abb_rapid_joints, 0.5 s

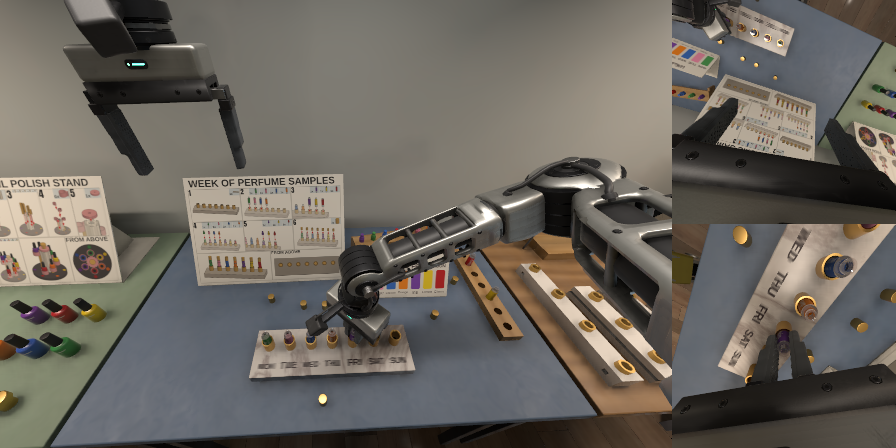R joints 85 29 -114 117 -107 69 -37, 328 -84 70, 0 0 -100, 78 62 0, 15. L joints 120 32 -92 89 -64 104 -120, 431 131 423, 0 0 -100, 0 100 0, 110. Torso joints 447. Base. Camera 124 -13 550, 76 -12 -64, -16 -99 0
T_ROB_R: MoveAbsJ [85.1,29.0,-114.3,116.6,-106.5,68.5,-37.0], vmax, fine, tool0;
T_ROB_R: g_MoveTo 14.8;
T_ROB_L: MoveAbsJ [120.2,31.8,-91.8,89.2,-64.1,104.1,-119.8], vmax, fine, tool0;
T_ROB_L: g_MoveTo 110.0;
Set_torso [447.3];
Set_base [0.0,0.0,0.0];

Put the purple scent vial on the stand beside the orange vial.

T_ROB_R: MoveAbsJ [85.0,29.0,-114.4,116.6,-106.8,68.4,-36.9], vmax, fine, tool0;
T_ROB_R: g_MoveTo 35.7;
Set_base [-0.1,0.0,0.0];
